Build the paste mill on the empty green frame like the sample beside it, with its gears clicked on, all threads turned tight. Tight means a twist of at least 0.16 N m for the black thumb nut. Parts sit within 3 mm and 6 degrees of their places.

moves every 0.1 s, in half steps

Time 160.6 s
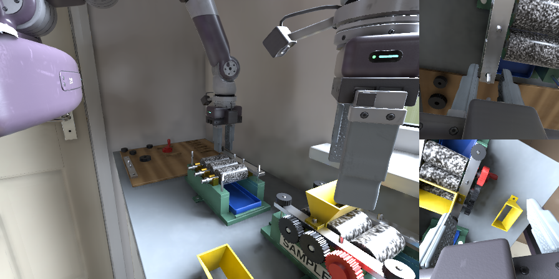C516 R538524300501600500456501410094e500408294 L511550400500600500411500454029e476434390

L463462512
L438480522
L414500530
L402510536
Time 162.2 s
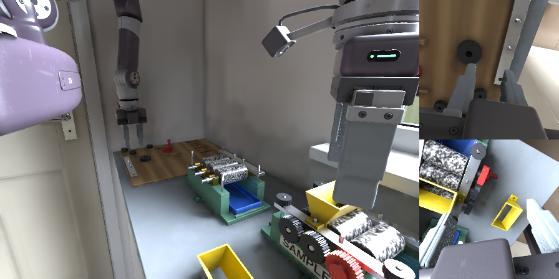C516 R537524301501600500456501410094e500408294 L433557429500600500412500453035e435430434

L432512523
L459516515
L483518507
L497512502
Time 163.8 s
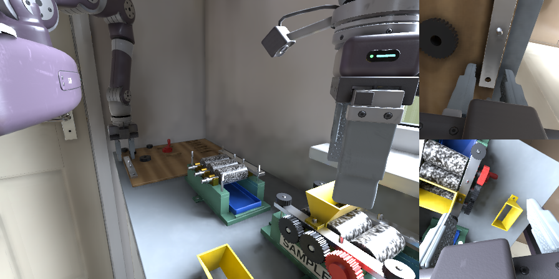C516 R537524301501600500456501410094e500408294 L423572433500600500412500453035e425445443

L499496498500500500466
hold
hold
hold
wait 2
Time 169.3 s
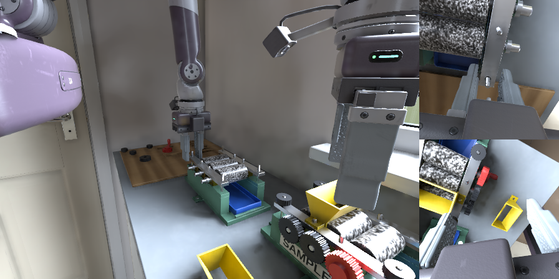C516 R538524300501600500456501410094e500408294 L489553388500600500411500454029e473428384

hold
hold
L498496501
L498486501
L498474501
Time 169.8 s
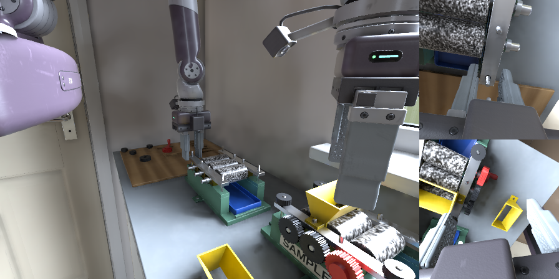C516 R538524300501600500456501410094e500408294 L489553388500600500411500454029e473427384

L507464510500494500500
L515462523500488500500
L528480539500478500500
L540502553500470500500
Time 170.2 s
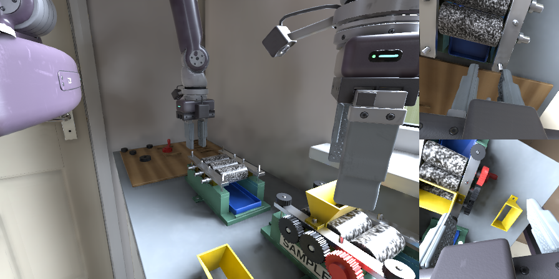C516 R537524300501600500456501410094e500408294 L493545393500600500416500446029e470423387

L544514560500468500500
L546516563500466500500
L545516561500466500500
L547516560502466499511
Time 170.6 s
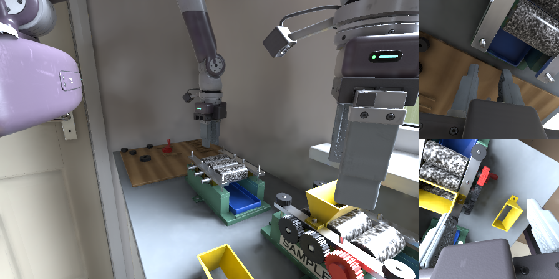C516 R538524301501600500456501410094e500408294 L503549406499600499432499426029e472431395

L544516560502466499500
L545516561502466499500
L545516561502466499500
L545518561502466499500
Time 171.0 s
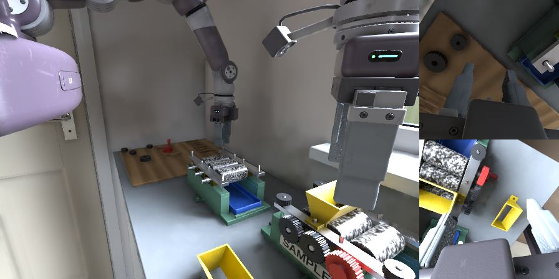C516 R537524300501600500456501410094e500408294 L512552418499600499451499413040e474442402

L538526551502470499500
L531534540502476499500
L517534522501486497500
L504528507
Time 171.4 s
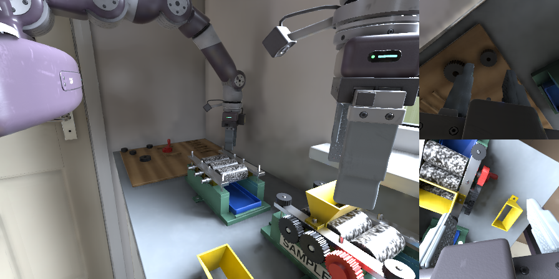C516 R538524301501600500456501410094e500408294 L520559429499600499470499404040e475455406

L500516500
hold
L497498499502500499500
hold
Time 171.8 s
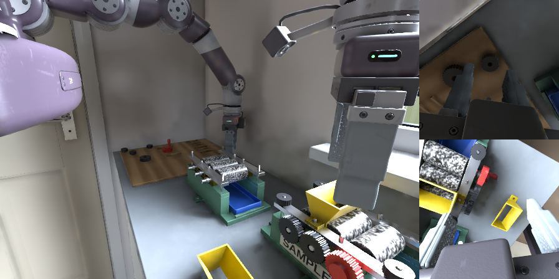C516 R537524300501600500456501410094e500408294 L521562429500600500471500404040e475457406

hold
L499508498
L501518497
L502528496500502500500
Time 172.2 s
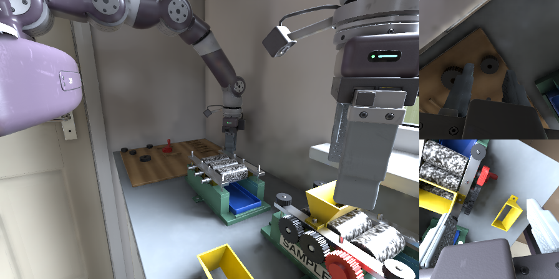C516 R537524300501600500456501410094e500408294 L521564429500600500471500404040e475459406

L501534497
L499530498
L499520498
L499510498
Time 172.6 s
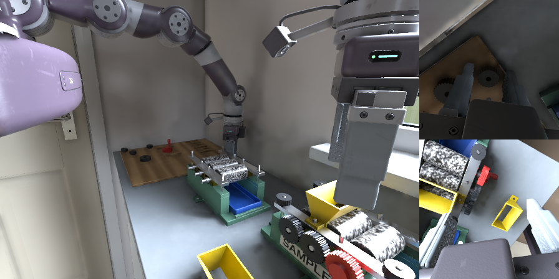C516 R538524301501600500456501410094e500408294 L521570428500600500470500405040e475466405

L497502499
hold
L497498499500500500475
hold
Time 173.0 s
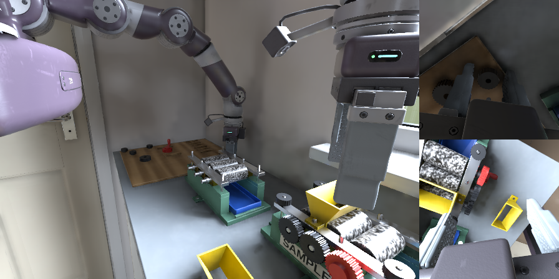C516 R537524300501600500456501410094e500408294 L521571428500600500470500405040e475467405

hold
hold
hold
hold
L499486498
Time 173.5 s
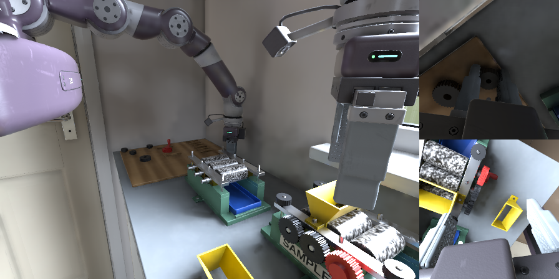C516 R538524300501600500456501410094e500408294 L521571428500600500470500405024e475467405

L500474493500496500500
L502466470500490500500
L504464445500482500500
L507458424500474500500
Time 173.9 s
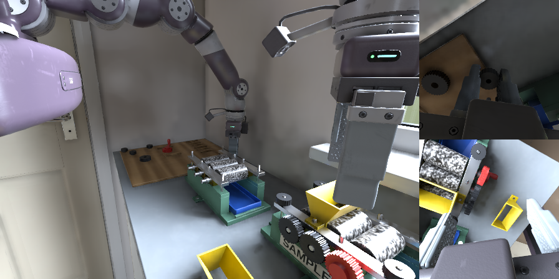C516 R537524301501600500456500410094e500408294 L523564420500600500480500402024e477458402

L510454412500470500500
L511452407500468500500
L511452407498468501500
L511452407498468501500
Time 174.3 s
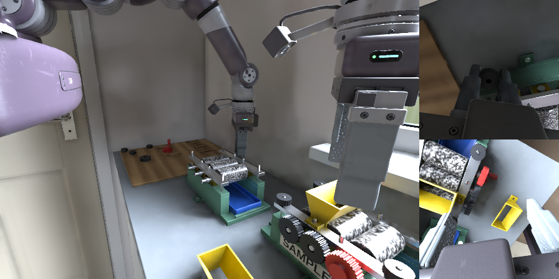C516 R538524300501600500456501410094e500408294 L526553400500600501504501400024e479446390

L511452407498466501500
L511452407498466501500
L511452407500468500500
L512452409500468500500
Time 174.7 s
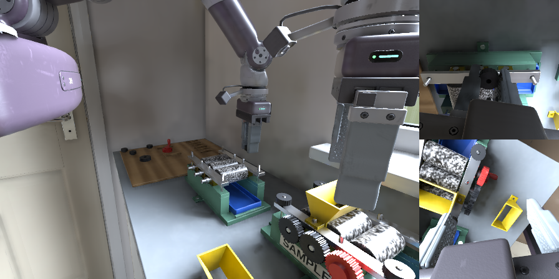C516 R538524300501600500456501410094e500408294 L528543379500600501529501404024e479438376

L511454411497470499500
L509462427497476499500
L507474448500482500500
L503494472500488500500
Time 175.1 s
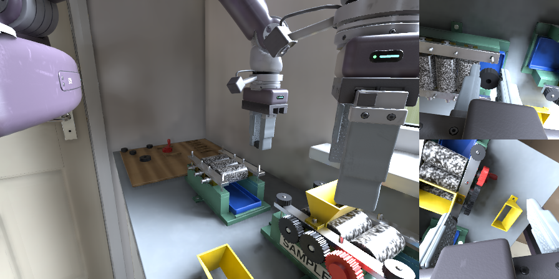C516 R538524300501600500456501410094e500408294 L531536364500600501545501411024e478433367

L498510489
hold
hold
hold
hold
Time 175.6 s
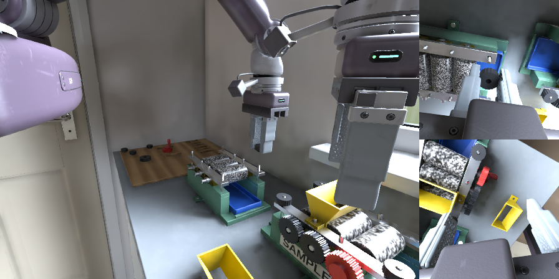C516 R538524300501600500456501410094e500408294 L531538364500600500546500411024e479435366

hold
hold
L497498502
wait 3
L497508502
L498520501
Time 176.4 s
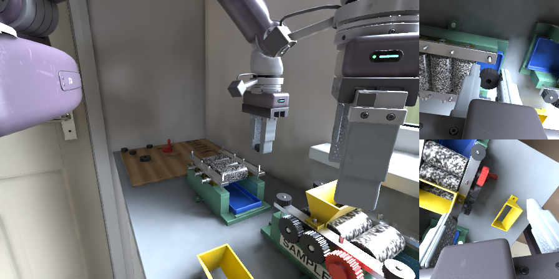C516 R538524300501600500456501410094e500408294 L531539364500600500546500411024e479435366

L497528499
L497532499
L497526499
L497518502
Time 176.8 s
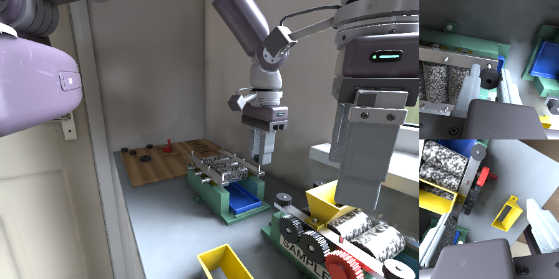C516 R538524300501600500456501410094e500408294 L531546364500600500546500411024e481440366

L497516502
L498516501
L497516499
L497514499
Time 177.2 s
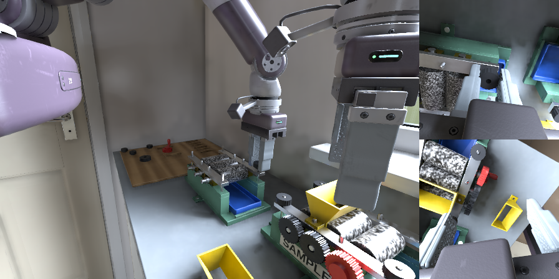C516 R538524300501600500456501410094e500408294 L531549364500600500546500411024e481443366

L498508501
hold
hold
hold
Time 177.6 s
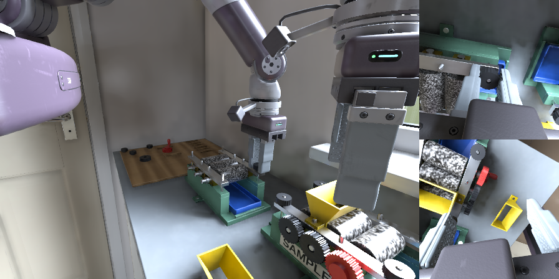C516 R537524300501600500456501410094e500408294 L531550364500600500546500411024e482444366

L497502502500532500500
L497502502500566500500
L497502502500586500500
L497502502500598500500
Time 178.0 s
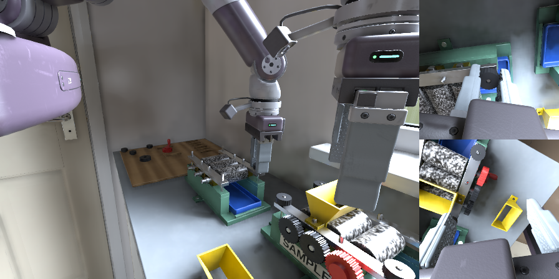C516 R538524300501600500456501410094e500408294 L531550364500600500506500400024e481444366

L497502502498604501500
L497502502498604501500
L497502502498602501500
L497502502498604501500
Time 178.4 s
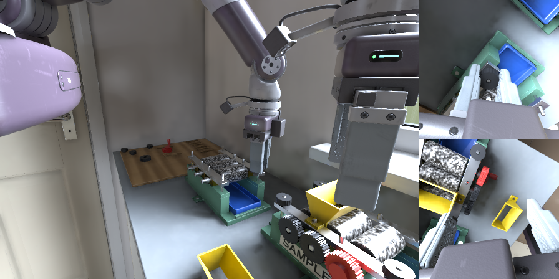C516 R537524300501600500456501410094e500408294 L531550364500600500434500425024e481444366

L497502502498604501500
L497502502498604501500
L497502502498602501500
L497502502498602501500
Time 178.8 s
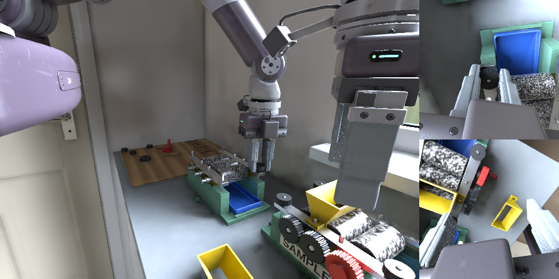C516 R537524300501600500456501410094e500408294 L531550364500600500400500493024e481444366

L497502502500602500500
L497502502500604500500
L498502501498604501500
L498502501498604501500
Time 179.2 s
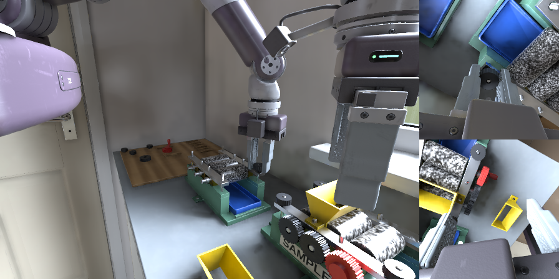C516 R537524300501600500456501410094e500408294 L531550364500600500424500565024e481444366

L498502501500592500500
L498502501500576500510
L498502501500548500500
hold
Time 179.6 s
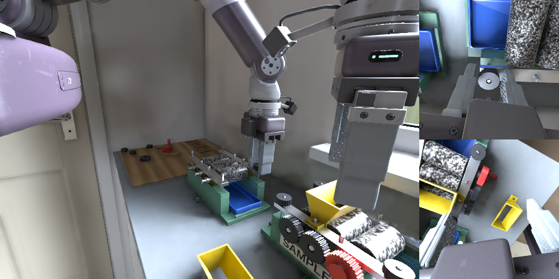C516 R538524300501600500456501410094e500408294 L531551364500600500469500595034e481444366

L497498502
hold
hold
hold
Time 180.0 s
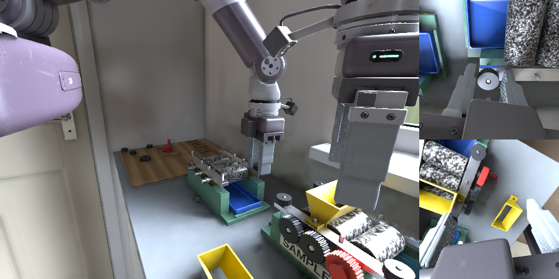C516 R538524300501600500456501410094e500408294 L531551364500600500470500595034e481444366

hold
L498498501500466500500
L497498499500430500500
L497498499500408500500
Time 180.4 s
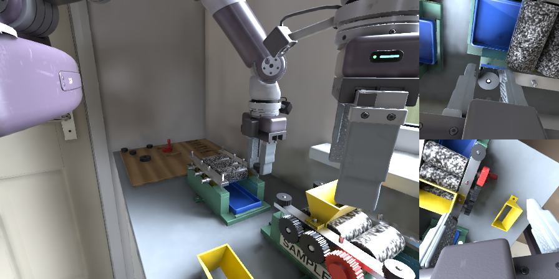C516 R538524300501600500456501410094e500408294 L531551364500600500447500585034e481444366

L498498501502396499500
L497498502502392499500
L497498499500392500500
L498498501500392500500
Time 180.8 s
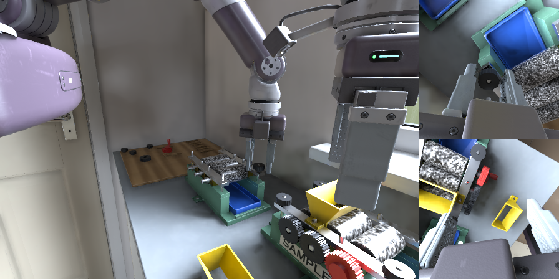C516 R538524300501600500456501410094e500408294 L531551364500600500402500520034e481444366

L498498501502392499500
L498498501502392499500
L496498501500392500500
L496498501500390500500
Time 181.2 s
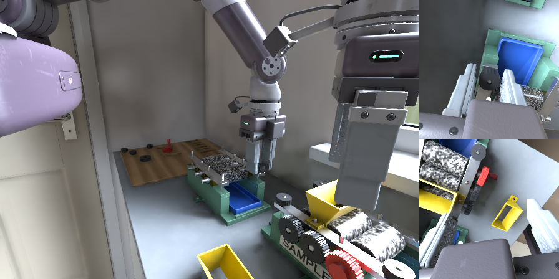C516 R538524300501600500456501410094e500408294 L531551364500600500419500442034e481445366

L496498501500390500500
L497498499502392499500
L498498501502392499500
L498498501500392500500
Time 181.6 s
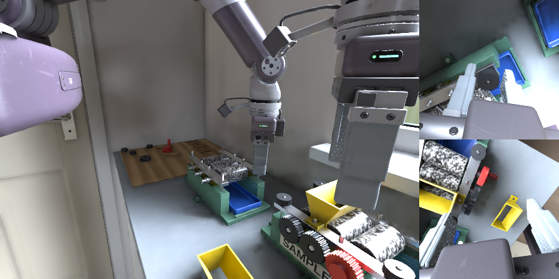C516 R538524300501600500456501410094e500408294 L531551364500600500488500401034e481445366

L497498502500390500500
L496498501500392500500
L497498499502392499500
L498498501502392499500
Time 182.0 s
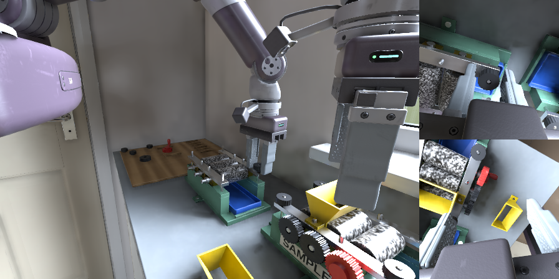C516 R538524300501600500456501410094e500408294 L531551364500600500566500425034e481445366

L497498502500392500500
L497498502499392498500
L497498499502392499500
L497498499502392499500
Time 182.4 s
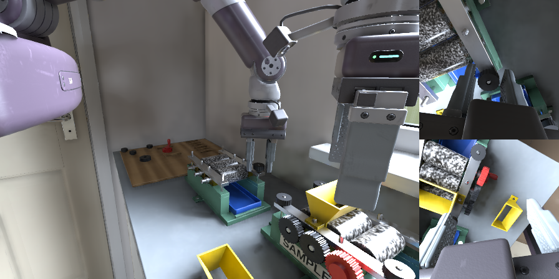C516 R538524300501600500456501410094e500408294 L531551364500600500600500497034e481445366

L498498501502392499500
L498498501500392500500
L497498499500394500500
L496498501502404499500
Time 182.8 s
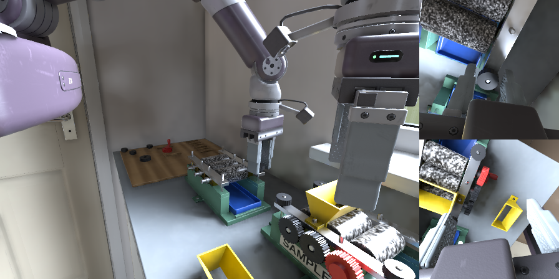C516 R538524300501600500456501410094e500408294 L531551364499600500570501572034e481445366

L497498502502420499500
L497498502500452500500
Le504494499
L497498499
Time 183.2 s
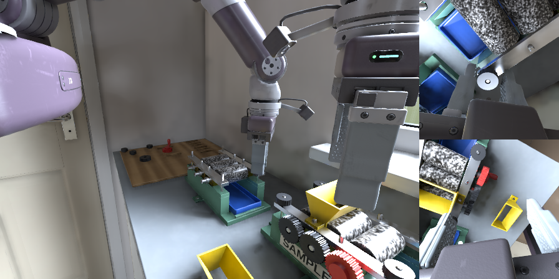C516 R538524300501600500456501410094e500408294 L531551364499600500537500593034e481445366

L497498499501502497479
hold
L498498501500500500500
hold
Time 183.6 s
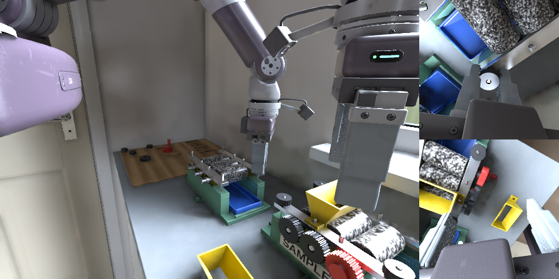C516 R538524300501600500456501410094e500408294 L531551364500600500538500593024e481445366

L498498501500506500500
L498498501500534500500
L498498501500568500500
L498498501500592500500
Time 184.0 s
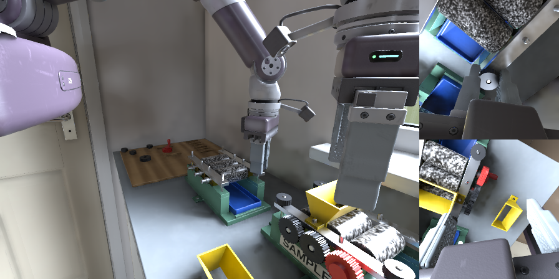C516 R538524300501600500456501410094e500408294 L531551364500600500554500584024e481445366

L498498501498602501500
L498498501498606501500
L498498501498608501500
L498498501498608501500
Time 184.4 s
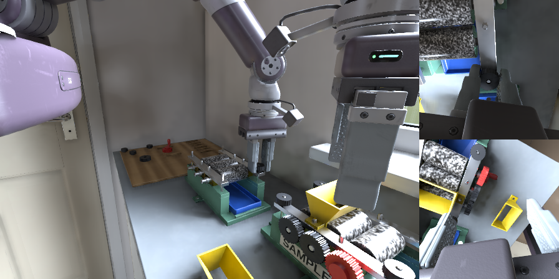C516 R537524300501600500456501410094e500408294 L531551364500600500599500512024e481445366

L498498501498610501500
L498498501498610501500
L498498501498608501500
Re498500501 L498498501498608501500e506498501
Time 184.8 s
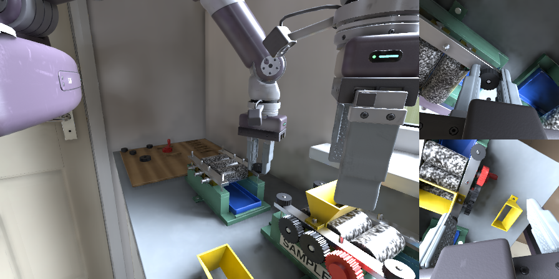C516 R538524300501600500456501410094e500408294 L531551364500600500576500434024e481445366

L498498501498608501500
L498498501500608500500
L498498501500610500500
L498498501500610500500
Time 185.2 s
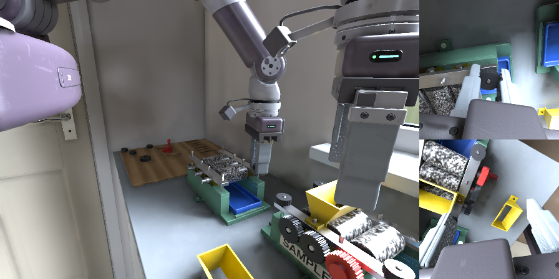C516 R538524300501600500456501410094e500408294 L531551364500600500503500400024e482444366

L498498501500608500500
L498498501498608501500
L498498501498610501500
L498498501498610501500
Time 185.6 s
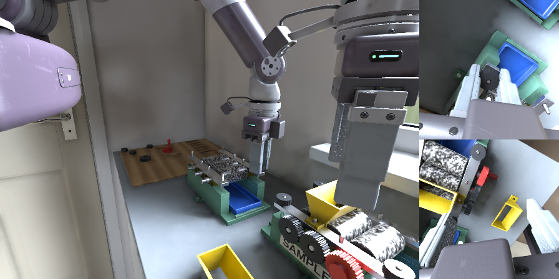C516 R538524300501600500456501410094e500408294 L531551364500600500436500423024e481444366

L498498501498608501500
L498498501498608501500
L498498501498608501500
L498496501498610501500
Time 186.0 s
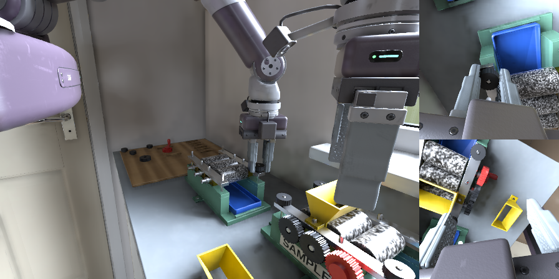C516 R538524300501600500456501410094e500408294 L531551364500600500400500506024e481444366

L498496501498610501500
L498496501500608500500
L498496501500606500500
L498496501500596500500
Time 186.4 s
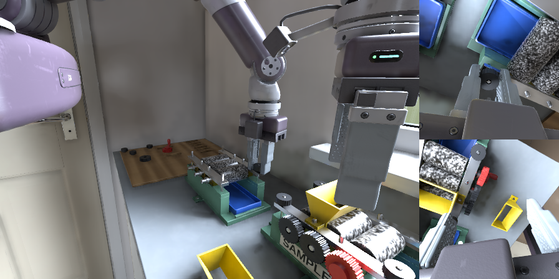C516 R538524300501600500456501410094e500408294 L531551364500600500436500577024e481444366

L498496501500582500510
L498496501500548500500
L497498502500516500500
hold
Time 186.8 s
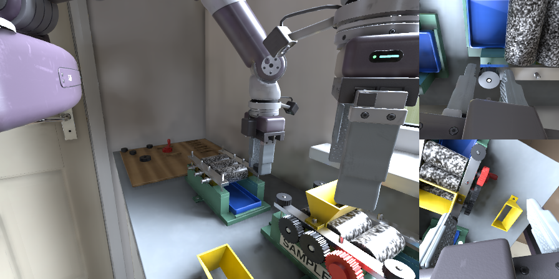C516 R538524300501600500456501410094e500408294 L531551364500600500471500596034e481444366

hold
hold
L496498501500466500500
L497498499500430500500
